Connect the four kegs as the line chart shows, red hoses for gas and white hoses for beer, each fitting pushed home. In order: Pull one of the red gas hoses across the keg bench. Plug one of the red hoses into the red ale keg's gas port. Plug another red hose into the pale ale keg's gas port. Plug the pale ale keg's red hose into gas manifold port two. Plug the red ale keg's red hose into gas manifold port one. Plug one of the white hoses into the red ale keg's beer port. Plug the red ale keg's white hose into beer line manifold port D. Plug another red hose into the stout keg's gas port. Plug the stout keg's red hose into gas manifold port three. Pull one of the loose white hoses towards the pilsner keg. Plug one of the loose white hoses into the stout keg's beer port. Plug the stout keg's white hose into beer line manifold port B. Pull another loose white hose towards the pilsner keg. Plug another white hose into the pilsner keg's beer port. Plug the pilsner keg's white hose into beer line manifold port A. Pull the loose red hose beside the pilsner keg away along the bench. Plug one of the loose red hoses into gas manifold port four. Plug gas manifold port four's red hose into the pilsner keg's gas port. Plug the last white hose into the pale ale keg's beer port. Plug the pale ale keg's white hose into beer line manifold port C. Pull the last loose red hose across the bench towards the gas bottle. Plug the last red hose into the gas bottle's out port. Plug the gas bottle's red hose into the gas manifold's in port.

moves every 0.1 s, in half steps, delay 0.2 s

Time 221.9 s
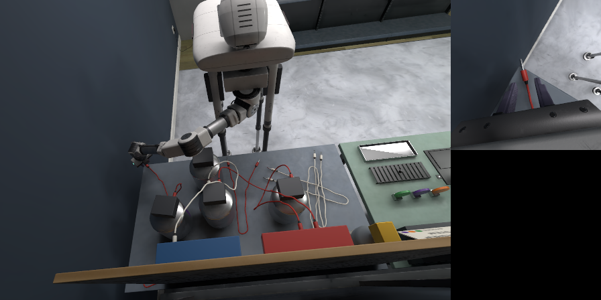C557 R348779410479596519567500574036e442691381

R492542509501502502500
R492532506
R495518504
R498506501
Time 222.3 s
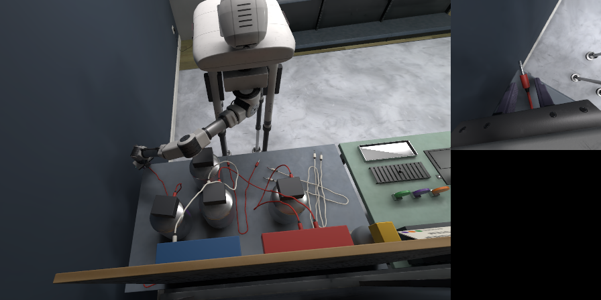C557 R346789411479596520569500573036e440697384

hold
R500502500500500500465
hold
hold
hold
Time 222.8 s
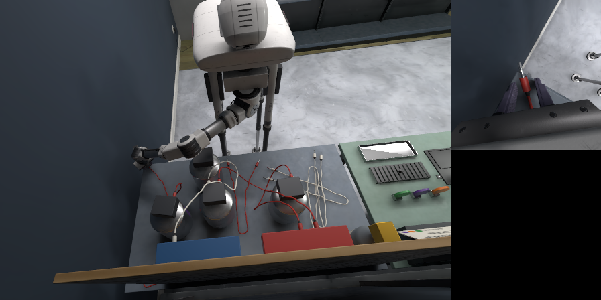C557 R345790412478596520569500573036e439697384

hold
hold
hold
hold
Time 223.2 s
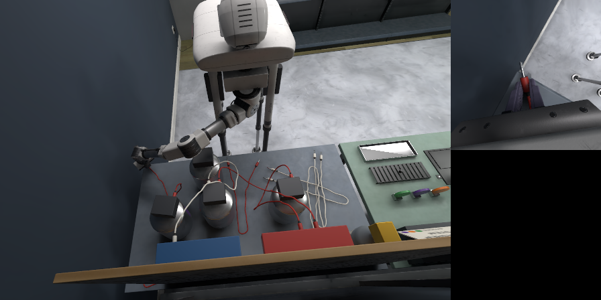C557 R345790412478596520569500573015e439697384

R502480499
R502458496
R505432494e515454486
R513422490500496500500e521438484
R530414480501490502500
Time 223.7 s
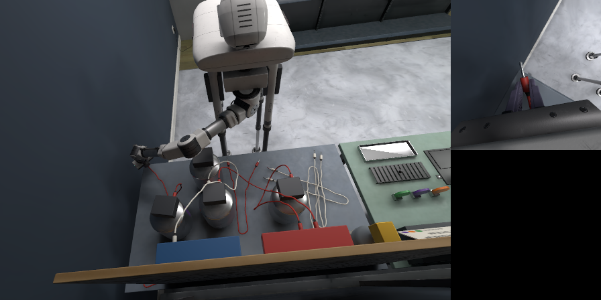C557 R346783411478595520569500573015e441693382

R549412468501484502500
R569410456504476502500e580412453
R582414449504470502500e596418451
R588416444504468502500e612440446
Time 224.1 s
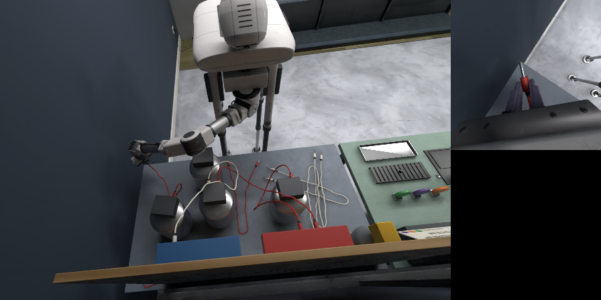C557 R355765405474595518560501580015e452677375

R591418444502468503500e621474442
R591418442502466503500e627498442
R592418443502466503500e630506450
R594420445504464505500e631506462
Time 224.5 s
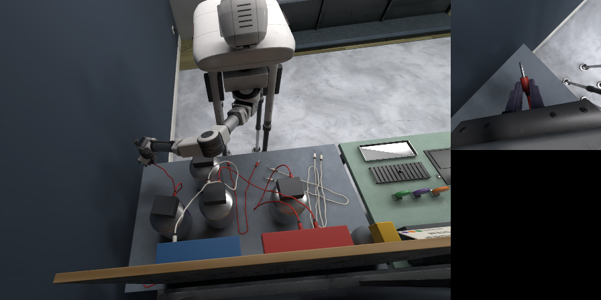C557 R373748394468594513540501592015e476669363

R598422447502462506500e629500476
R602426449501460504500e628494487
R606428451501458504500e628494497
R609434456501454504500e628494507
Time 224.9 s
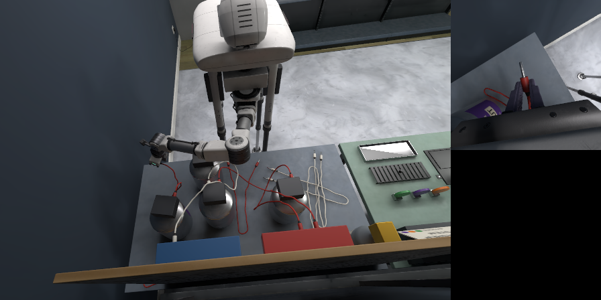C557 R393733383462593505515501599015e502668358

R614438459501452504500e628504514
R618442461501450504500e628492527
R621446462501448504500e627480542
R625452464501448504500e622498546
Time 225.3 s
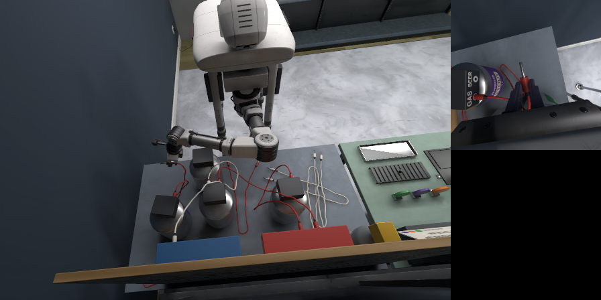C557 R416720374459591492483501598015e528667360

R628458464500448503500e619516548
R631464464500450503500e614514559
R634470465500450500500e611500574
R635474466500450500500e606498585
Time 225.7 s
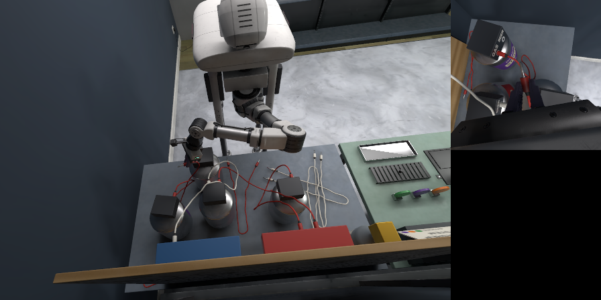C557 R441711367462590478449500586015e553668371

R636478465500450500500e601504592
R634480462497452502500e595514596
R631478454494454505500e586520601
R628476444488456507500
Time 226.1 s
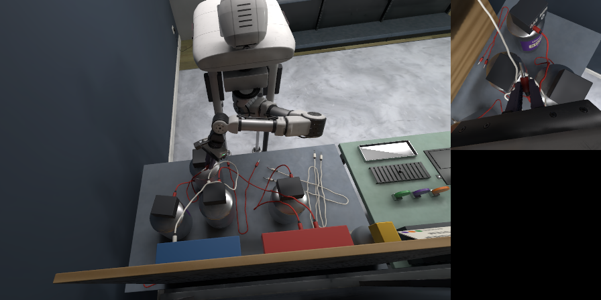C557 R468707360470589465423500564015e574670389

R624472435483458508500
R616470425479462508500
R613470418478466507500e536526571
R612476416488466501500e524508552
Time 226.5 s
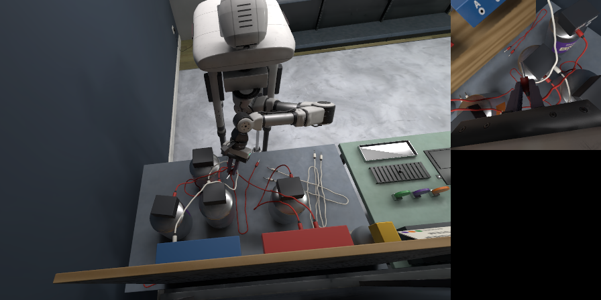C557 R493701347478583448408499539015e588677408

R613482418502466499500e508494527
R613492420519466496500e494478499
R614504425532466493500e484466479
R610516430541466494500e476464461
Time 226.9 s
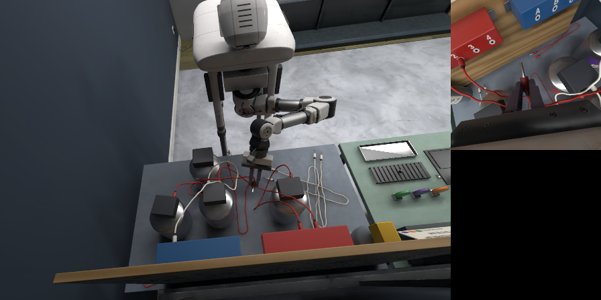C557 R515698330490583444401499516015e591677414

R602528433543468498500e472476449
R577542432534478499500e472494443
R547550432522486499500
R522544446509494498500
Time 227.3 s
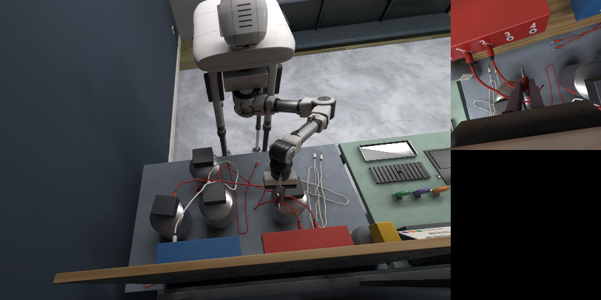C557 R535703316501595469400499495015e585672405

R508528461
R504512479
R501502492500500500500
hold
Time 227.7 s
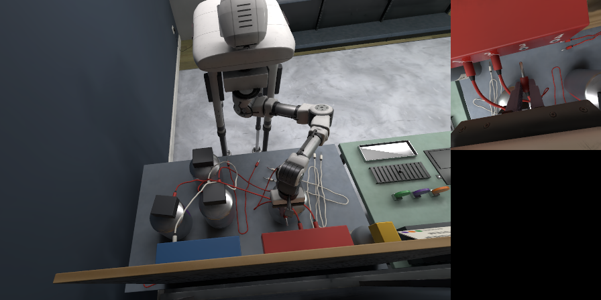C557 R538710307502596473400500492015e582675398

hold
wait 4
R494500492499502498500
R486500485497504500500
R487500482
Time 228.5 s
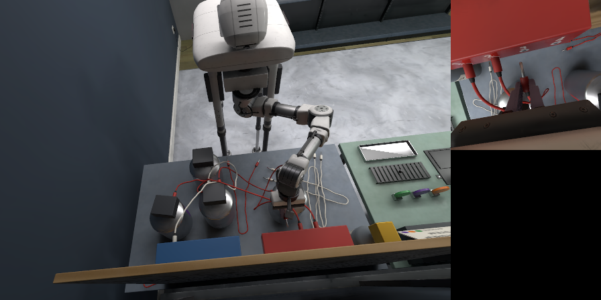C557 R538710307502596473400500492015e582675397

R491498484
R498498487
R502498486
R502500486
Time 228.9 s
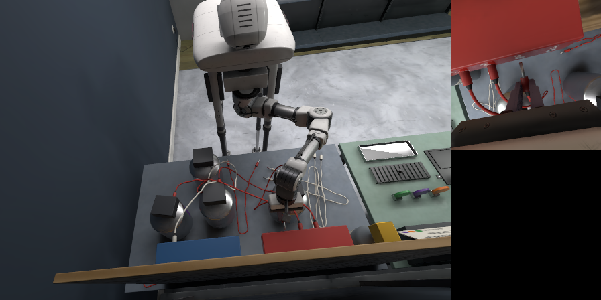C557 R535710304502596473400500493015e580675395

R502500486
hold
R502498493
hold
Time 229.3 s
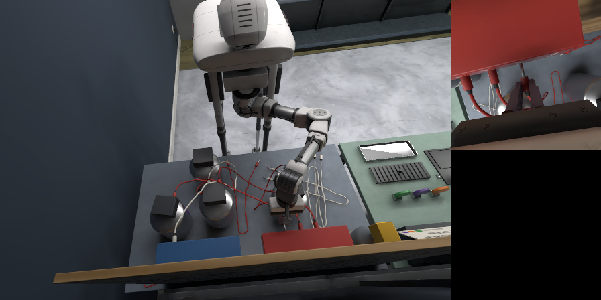C557 R536710302502596473400500493015e579676393

R502496499499500498500
hold
hold
hold
